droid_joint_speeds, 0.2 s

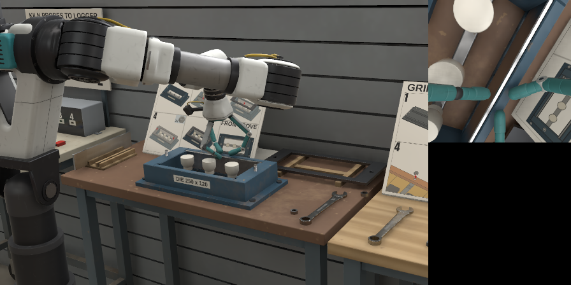R joints 66 52 -80 118 64 -83 74, 553 -196 893, 16 1 -99, 98 -15 15, 27, tips 0 -20 167, 17 10 167, -17 10 167. Torso joints 411. Base. Camera -872 -963 1467, 83 47 -30, 47 -88 -6

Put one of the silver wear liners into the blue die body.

[0.12, 0.02, 0.08, 0.11, 0.12, -0.12, -0.02, 0.84, 0.000, 0.000, 0.000, 0.000, 0.000, 0.000, 0.000, 0.000, 0.000, 0.000, 0.000, 0.000, 0.00]
